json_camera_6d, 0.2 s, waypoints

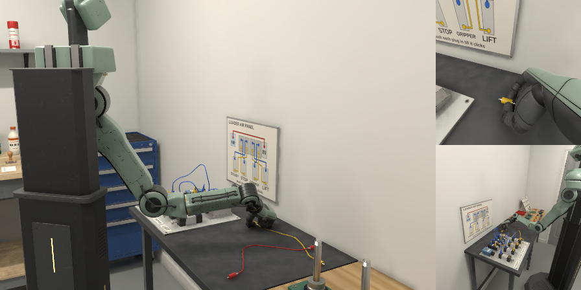R 158 337 1738, -23 78 58, 88 -10 47, 0, tips 23 41 127, 25 68 130, 8 53 86, -13 48 77. Base. Camera 651, 0 -98 -19
{"arm": {"position": [0.158, 0.337, 1.738], "rotation": [-0.423, -0.620, 0.661, 0.877, -0.097, 0.471], "gripper": 0.000, "thumb": [0.023, 0.041, 0.127], "index": [0.025, 0.068, 0.130], "middle": [0.008, 0.053, 0.086], "ring": [-0.013, 0.048, 0.077]}, "base": [0.000, 0.000, 0.000]}

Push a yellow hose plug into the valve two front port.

{"arm": {"position": [0.159, 0.325, 1.734], "rotation": [-0.429, -0.617, 0.659, 0.877, -0.109, 0.468], "gripper": 0.000, "thumb": [0.024, 0.053, 0.122], "index": [0.027, 0.055, 0.124], "middle": [0.008, 0.053, 0.082], "ring": [-0.013, 0.049, 0.074]}, "base": [0.000, 0.000, 0.000]}
